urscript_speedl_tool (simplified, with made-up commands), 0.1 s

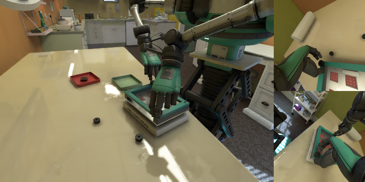R 77 278 627, 0 100 0, 39 0 -92, 35, tips 15 22 125, 23 71 126, 6 72 125, -10 41 59, -22 40 54. L 70 280 397, 0 100 0, 38 0 93, 35, tips 14 -22 124, 23 -71 125, 5 -73 125, -10 -42 59, -21 -40 54. Base. Camera 380, 0 47 88, 100 -1 0

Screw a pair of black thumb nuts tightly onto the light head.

right: speedl(in_tool([0.000, -0.004, 0.000, 0.09, -0.01, -1.50]), a=5)
right: rq_move(158)
right: set_thumb([0.000, 0.000, 0.000])
right: set_index([0.000, 0.000, 0.000])
right: set_middle([0.000, 0.000, 0.000])
right: set_ring([0.000, 0.000, 0.000])
right: set_little([0.000, 0.000, 0.000])
left: speedl(in_tool([0.008, -0.007, 0.000, 0.02, -0.01, -1.97]), a=5)
left: rq_move(157)
left: set_thumb([0.000, 0.000, 0.000])
left: set_index([0.000, 0.000, 0.000])
left: set_middle([0.000, 0.000, 0.000])
left: set_ring([0.000, 0.000, 0.000])
left: set_little([0.004, 0.019, 0.007])
set_base([0.000, 0.000, 0.00])
